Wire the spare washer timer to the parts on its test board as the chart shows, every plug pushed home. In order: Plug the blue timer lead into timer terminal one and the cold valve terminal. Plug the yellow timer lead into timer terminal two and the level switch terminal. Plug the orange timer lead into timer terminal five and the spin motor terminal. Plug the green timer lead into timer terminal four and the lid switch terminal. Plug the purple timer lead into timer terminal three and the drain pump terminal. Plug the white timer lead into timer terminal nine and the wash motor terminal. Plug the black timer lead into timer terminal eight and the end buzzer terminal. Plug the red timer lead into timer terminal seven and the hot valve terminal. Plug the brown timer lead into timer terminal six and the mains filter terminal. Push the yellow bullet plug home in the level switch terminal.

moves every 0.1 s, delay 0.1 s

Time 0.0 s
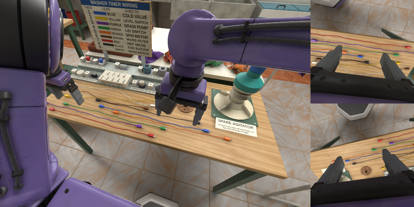C550 R515581305500600500405500531094e575512248 L412602341500600500405500531094e463512284

hold
R500498500 L500498500
R500494500e500494500 L500494500e500494500
R500488500e500487500 L500487500e500487500
R500481500e500480500 L500481500e500480500
R500475499e500477500 L500475500e500477499
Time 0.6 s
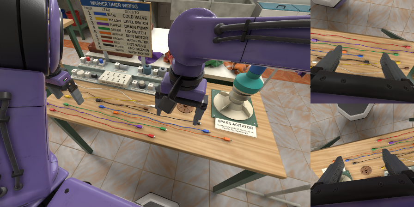C550 R515581305500600500405500531094e575512248 L412602341500600500405500531094e462512284

R500469500e499475498 L500470500e500475497
R500470500e499475498 L500470500e500475498
R500474500e500475499 L500473499e500475499
R500476499e500475500 L500476499e500475500
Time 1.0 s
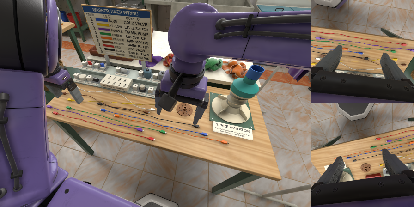C550 R515579305500600500405500531094e575512248 L412600341500600500405500531094e462512283

R500476500e500475500 L500476500e500475500
R500476500e500476500 L500477500e500476501
R500476500e500476500 L500476500e500476500
R500477500e500476501 L500477500e500476501
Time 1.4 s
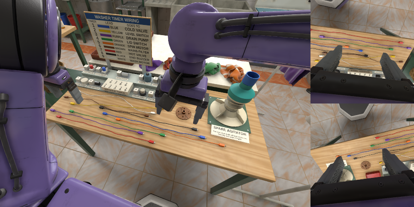C550 R515579305500600500405500531094e575512248 L412600341500600500405500531094e463512283

R500476500e500475500 L500476500e500475500
R500476500e500475500 L501476500e500475500
R500475499e500475500 L500474500e500475499
R500476499e501476500 L500475500e500476500
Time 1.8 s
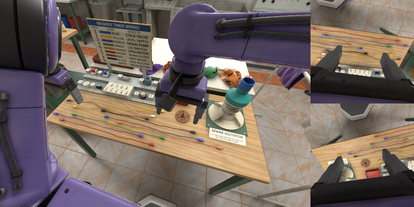C550 R515579305500600500405500531094e575512248 L412601341500600500405500531094e462512283

R500476499e501476500 L500476500e500476500
R500476500e500476500 L500476500e500476500
R500476500e500476500 L500476500e500476500
R500477500e500476501 L500477500e500476501
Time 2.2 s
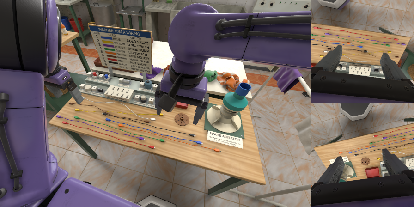C550 R515579305500600500405500531094e575512248 L412601341500600500405500531094e462512283

R500482500e501476502 L500482499e500477503
R500488500e501482502 L500488499e500483503
hold
hold
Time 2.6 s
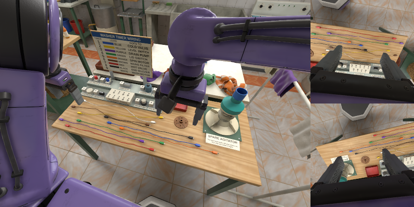C550 R515581305500600500405500531094e575512249 L412602341500600500405500531094e462512284

hold
B500500501
B500500506
B500500516
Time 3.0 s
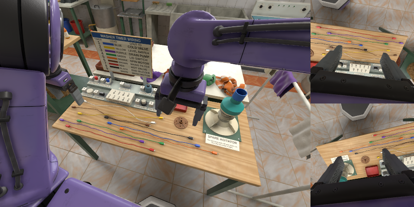C550 R515581305500600500405500531094e575512248 L412603341500600500405500531094e462512284

R500499500 L500499500 B500500527
L499500500 B500500537
R498499500 L498500500 B500500546
B500500554
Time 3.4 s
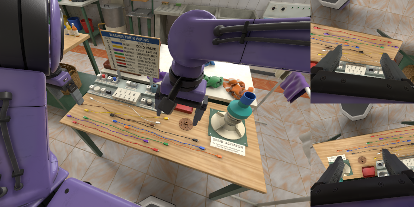C550 R515581305500600500405500531094e575512248 L412602341500600500405500531094e462512284

B500500561
L499499499 B500500568
R499500500 B500500573
L499500499 B500500577
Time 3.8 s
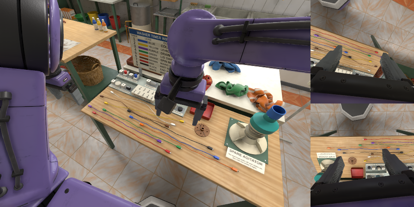C550 R515581305500600500405500531094e575512248 L412602341500600500405500531094e462512284

B500500580
B500500582
B500500582
B500500581
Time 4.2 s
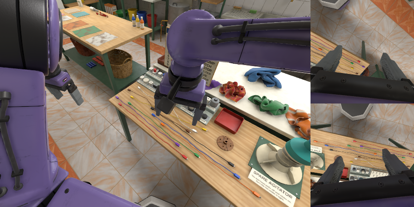C550 R514581305500600500405500531094e575512248 L411602341500600500405500531094e462512284

B500500579
B500500576
B500500571
B500500565
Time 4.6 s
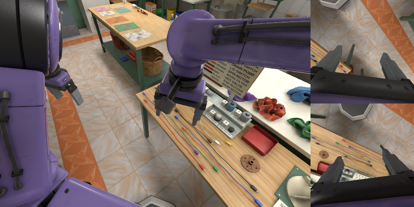C550 R514581305500600500405500531094e575512249 L411602341500600500405500531094e462512284

B500500558
B500500550
B500500541
L502499500 B500500531
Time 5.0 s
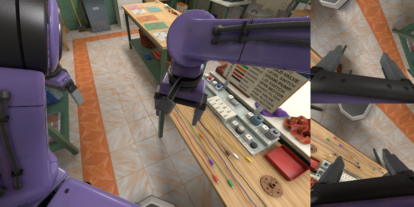C550 R514581305500600500405500531094e575512249 L411602341500600500405500531094e462512284

R502499500 B500500521
B500500511
L502500501 B503500501
R502500499 B510500490
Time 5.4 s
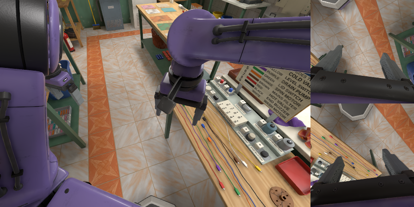C550 R515581305500600500405500531094e576512248 L412602341500600500405500531094e463512284

B521500478
B533499466
L503501505 B543498455
L504501506 B552497446
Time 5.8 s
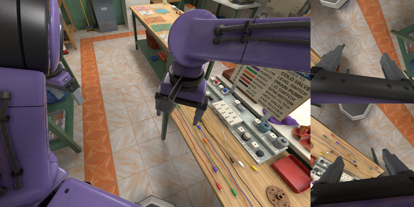C549 R515581305500600500405500531094e577512250 L412602342500600501405500531094e463512286

B559497441
B564496437
R502500500 B566496433
B567496432
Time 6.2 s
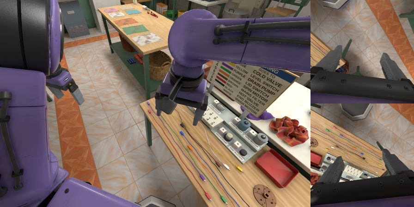C550 R515581305500600500405500531094e576512248 L412602341500600500405500531094e463512284

B566496434
B564496436
B559496441
B552497448
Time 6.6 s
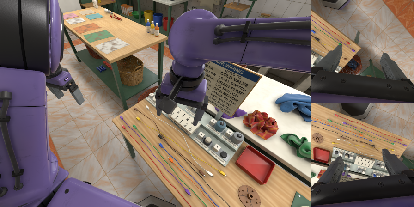C550 R515581305500600500405500531094e576512248 L412603341500600500405500531094e463512283

B543498458
B533498468
B522499478
L498499496 B511499490
